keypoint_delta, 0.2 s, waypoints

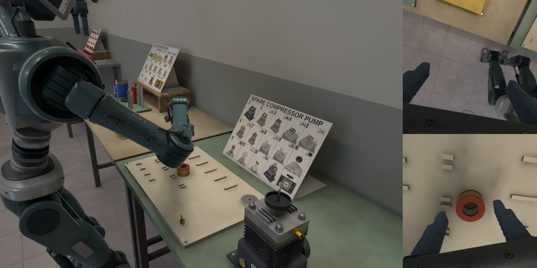R -79 530 998, 0 100 -1, 62 1 78, 66. L -516 93 1309, 0 100 0, 60 0 -80, 110. Base. Camera 605, 0 40 92, 100 0 0

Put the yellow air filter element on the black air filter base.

R501503498501500500501500501 L500500500 B500500500
